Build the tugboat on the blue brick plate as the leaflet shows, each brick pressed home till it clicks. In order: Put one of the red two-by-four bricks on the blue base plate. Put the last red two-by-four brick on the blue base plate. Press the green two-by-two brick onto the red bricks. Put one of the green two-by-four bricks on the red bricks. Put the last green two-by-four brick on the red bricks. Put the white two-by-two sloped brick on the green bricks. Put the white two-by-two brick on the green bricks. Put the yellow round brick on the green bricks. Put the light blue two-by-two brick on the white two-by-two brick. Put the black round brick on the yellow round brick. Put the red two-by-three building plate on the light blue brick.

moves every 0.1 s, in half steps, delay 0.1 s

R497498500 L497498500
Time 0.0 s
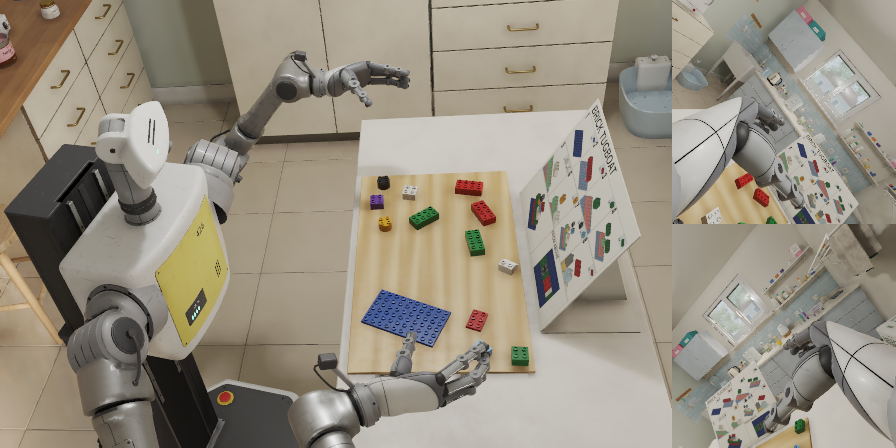C543 R511738432550514585586485452104t509490633i525612635m507613635r489613631e402783364 L495734609571504430430498429104t509510633i525388635m506387635r489387631e386797639

Li499500500m500502500
Li497500500m499521498r500511501
Li494500500m499547484r499545493
Li493500500m500557458r499562468
Lm501539455r500550443
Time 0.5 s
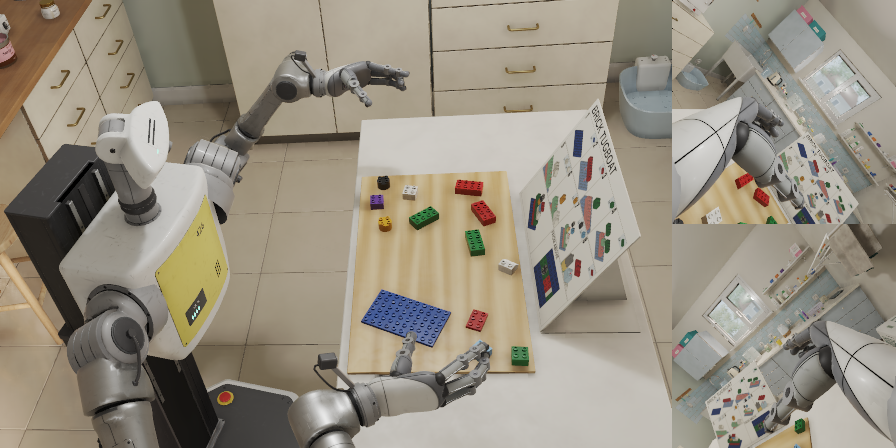C543 R511738432550514585586485452104t509490633i525612635m507613635r489613631e402783364 L495734609571504430430497429093t509510633i521388635m506415631r488407632e386797639

Lm501515470r500521452
Lm501503488
Lm500501494r501500493
Lm500500495
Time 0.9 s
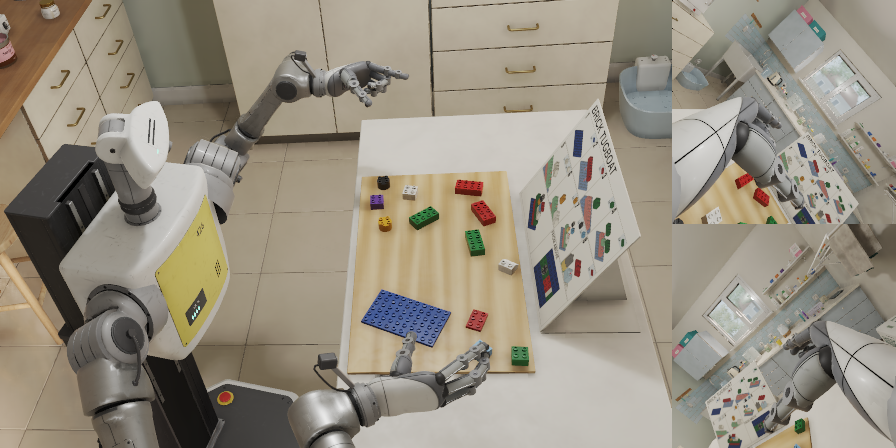C543 R511738432550514585586485452104t509490633i525612635m507613635r489613631e402783364 L495734609571504430430497429073t509510633i517389635m506453585r488456573e386797639

L499498498
L504500492498502501500
L514506485497506502500
L524510475495510506500e533500505
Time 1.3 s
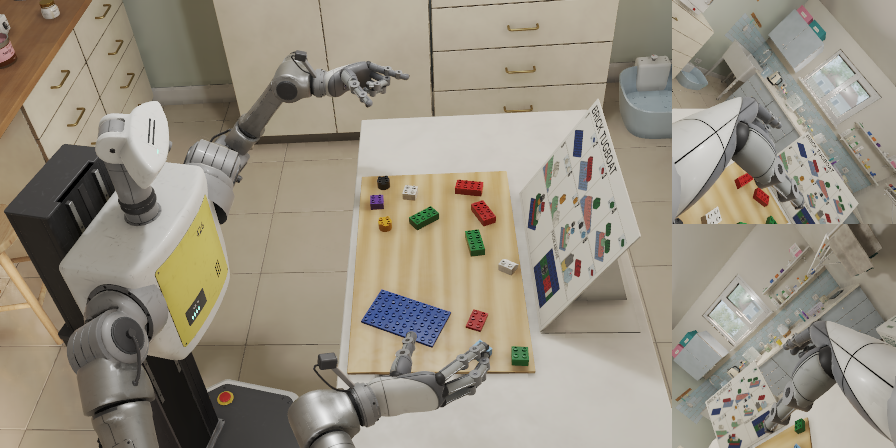C543 R511738432550514585586485452104t509490633i525612635m507613635r489613631e402783364 L496734609571504430430497429073t509510633i517389635m506453580r489457571e387797639

L533514464493514510500e547498508
L542518452492518513500e557494508
L550522439493520517500e569490510
L555524429492522520500e579484510
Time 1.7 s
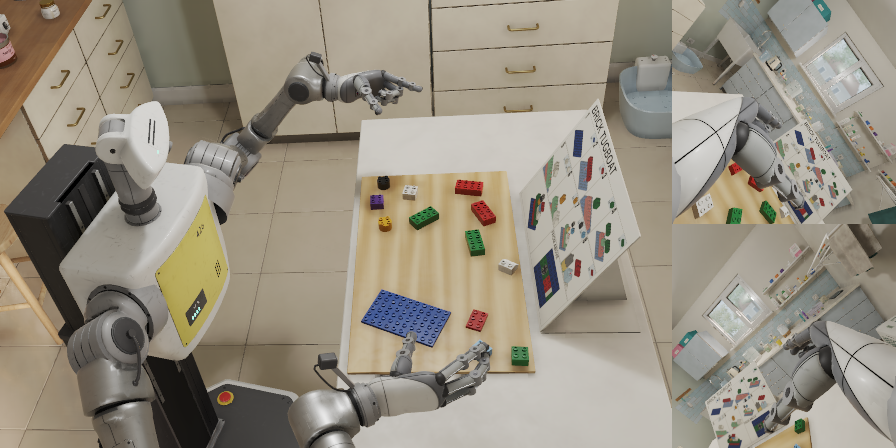C543 R511738432550514585586485452104t509490633i525612635m507613635r489613631e402783364 L503737601563505423423488437073t509510633i517389635m506453580r489457571e396797640

L557530418495524523500e586478510
L558532409497526527500e595470508
L556536403499526530500e600464505
L554540400505526534500e601454504
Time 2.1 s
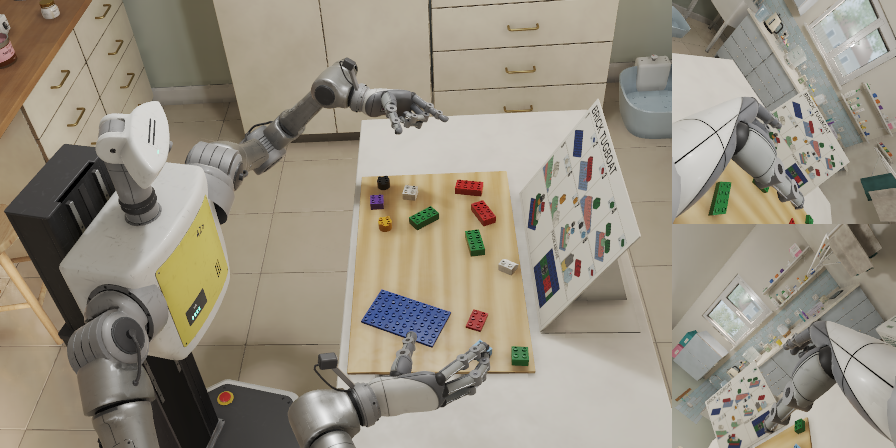C543 R511738432550514585586485452104t509490633i525612635m507613635r489613631e402783364 L515744584547510413417472452073t509510633i517389635m506453580r489457571e413793642

L548544402508524536500e602444501
L542548408515520538500e600430502
L539552418521514539500e599422498
L535552436526508540500e593410495
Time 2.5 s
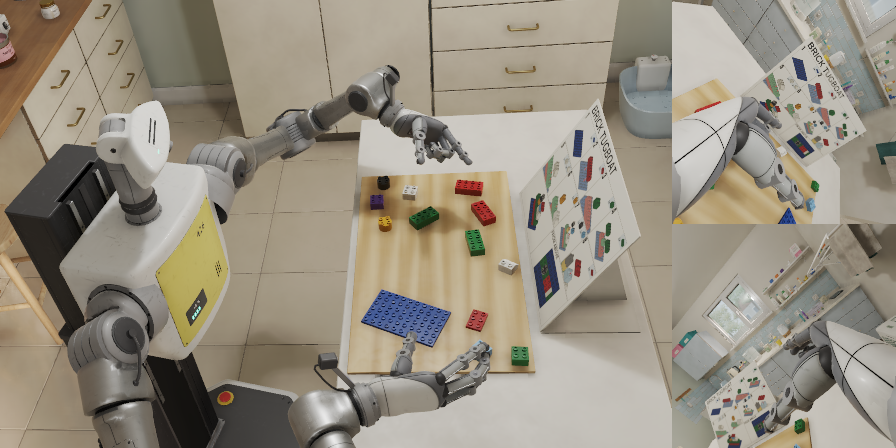C543 R511738432550514585586485452104t509490633i525612635m507613635r489613631e402783364 L525754563527524407419453465073t509510633i517389635m506453580r489457571e434782642

L529552455530504538500e582406490
L523552471533498533500e571402489
L518550480536492523500e557400491
L511544485540490511500e551406485
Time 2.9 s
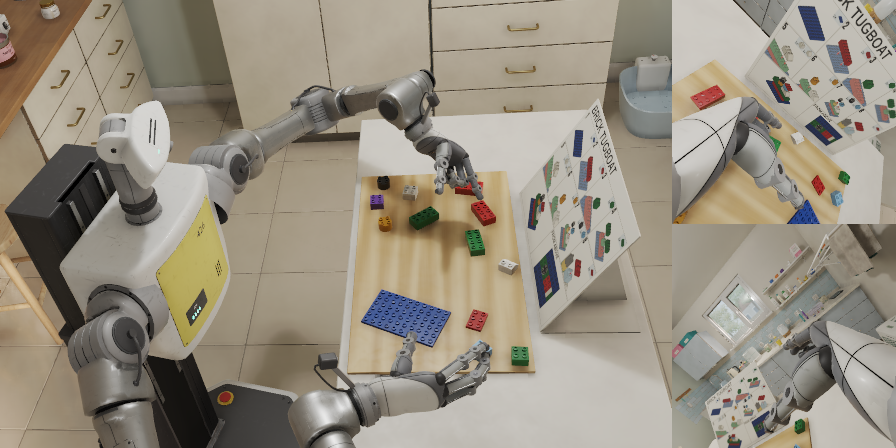C543 R511738432550514585586485452104t509490633i525612635m507613635r489613631e402783364 L531767552514548413432441457073t509510633i517389635m506453580r489457571e451764641

L507538493540490501500e539412486
L506532508539488496500e529414489
L504528526537484493500e519416489
L504520544536482492500e510420490
